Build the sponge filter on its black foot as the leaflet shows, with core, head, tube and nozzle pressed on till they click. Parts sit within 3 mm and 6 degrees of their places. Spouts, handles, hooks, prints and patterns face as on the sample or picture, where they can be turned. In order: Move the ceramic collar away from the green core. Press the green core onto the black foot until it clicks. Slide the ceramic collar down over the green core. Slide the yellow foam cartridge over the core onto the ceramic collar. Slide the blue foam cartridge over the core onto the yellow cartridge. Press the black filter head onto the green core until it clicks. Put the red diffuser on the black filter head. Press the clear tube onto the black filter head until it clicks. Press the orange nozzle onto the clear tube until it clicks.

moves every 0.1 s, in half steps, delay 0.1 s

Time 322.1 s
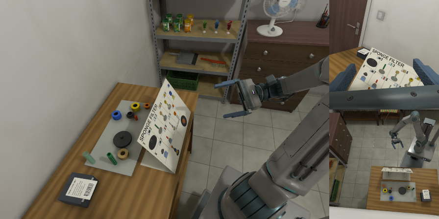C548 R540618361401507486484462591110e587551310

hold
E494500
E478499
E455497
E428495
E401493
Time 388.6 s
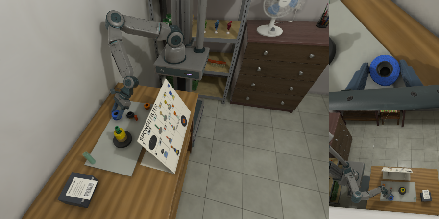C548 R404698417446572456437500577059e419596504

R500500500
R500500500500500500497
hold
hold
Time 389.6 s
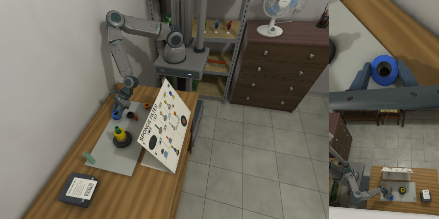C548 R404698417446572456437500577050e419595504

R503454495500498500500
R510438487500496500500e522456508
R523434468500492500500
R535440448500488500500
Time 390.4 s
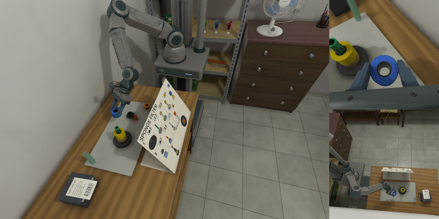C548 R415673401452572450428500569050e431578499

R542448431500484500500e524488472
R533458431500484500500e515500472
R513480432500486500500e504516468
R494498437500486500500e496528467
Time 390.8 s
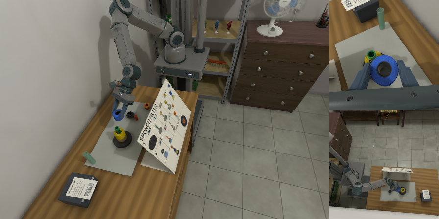C548 R423663385458572444420500560050e435578492

R487510453500490500500e491528474
R487510472500494500500
R493506488
hold
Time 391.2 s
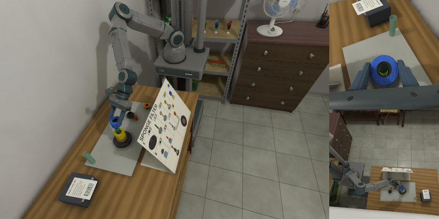C548 R421665376462572442416500555050e434583488

hold
hold
R499508493
R498514486
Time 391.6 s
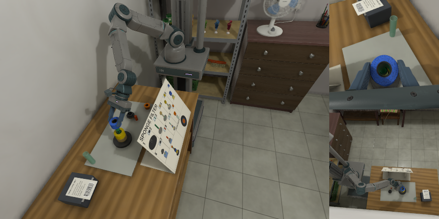C548 R421665376462572442416500555050e433583487

R500518487
R499520496500500500497
R500526500500500500496
R501532502500500500509
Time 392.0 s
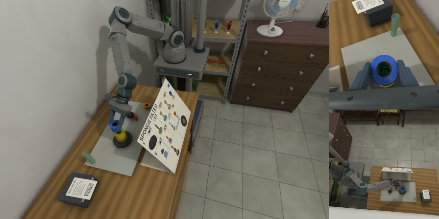C548 R420670374462572442416500555049e433586485

R501538502500500500497
R500538500
R500532500
R500526500500500500509
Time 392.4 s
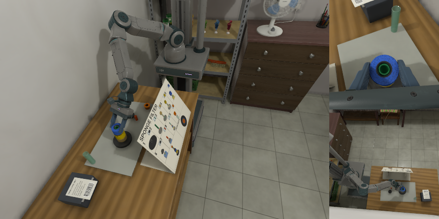C548 R420677374462572442416500555051e431590483

hold
R500510500502500499509
hold
hold
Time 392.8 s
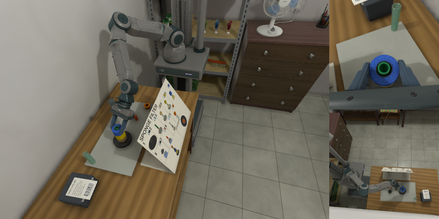C548 R420678374462572441416500555053e431591483

hold
R500508500502500499509
hold
hold
R500508500502500499516
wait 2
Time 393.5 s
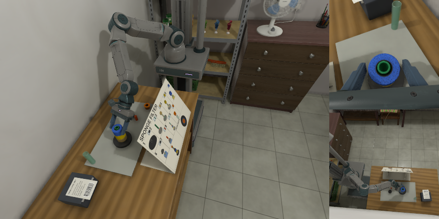C548 R420679374462572442416500555069e431592483

hold
R504496505
R507490512
R516478526e499480521
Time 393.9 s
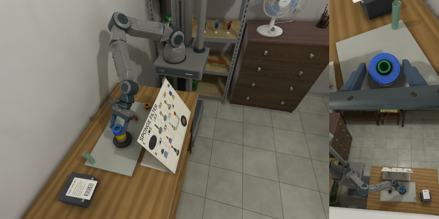C548 R421678375462572442416500555069e431590483

R527466542
R530464558
R530470571
R519492583500500500497
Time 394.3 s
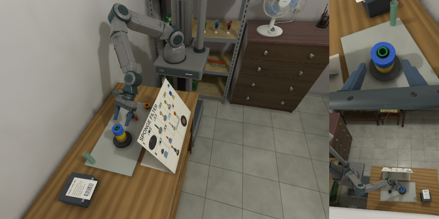C548 R428671387462572442416500555069e432581493

R507514590500500500496e486484558
R500538588e472506554
R497554581500500500497e466526544
R499564571e461538535
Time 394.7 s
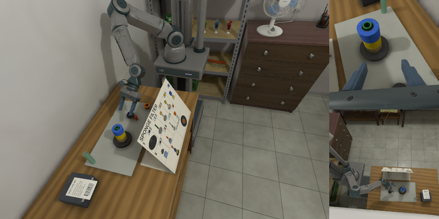C548 R428678406462572442416500555062e427581504

R499564561502502499497e463544528
R500552547
R500534531500500500497
R500518516
